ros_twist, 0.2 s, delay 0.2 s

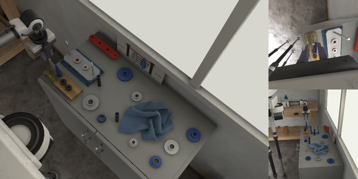R 525 357 146, 1 1 -100, 100 1 1, 28. Base. Camera 292 -294 1081, 37 25 -90, 67 -73 7

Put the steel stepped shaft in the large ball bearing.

twist: {linear: {x: 0.004, y: -0.005, z: -0.113}, angular: {x: 0.00, y: 0.00, z: 0.00}}
gripper: {position: 0.028}
cmd_vel: {linear: {x: 0.000, y: 0.000}, angular: {z: 0.00}}
